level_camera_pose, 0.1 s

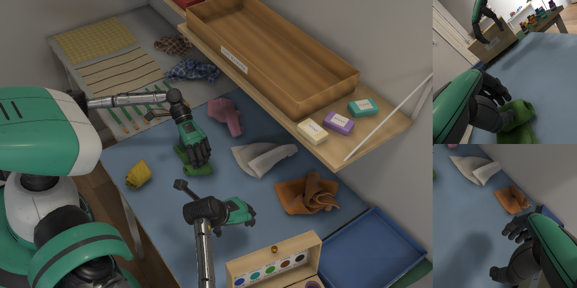R 45 963 572, 1 100 0, 75 -1 66, 60, tips 15 9 124, 21 84 125, 4 84 125, -13 85 121, -27 87 109. L -62 1049 851, 17 92 -35, -41 39 82, 15, tips 15 -32 124, 21 -62 125, 4 -62 125, -13 -62 122, -27 -62 110. Base. Camera 1092, 1 75 67, 100 -1 0
R511741393501600500575499566060t500500500i500500500m500500500r500500500l500500500 L484762463517592465459539582015t500500500i500500500m500500500r500500500l500500500 B500500500

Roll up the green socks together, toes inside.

L485762462514594468460535585023t500504501i500497500m500497500r500495500l500494500
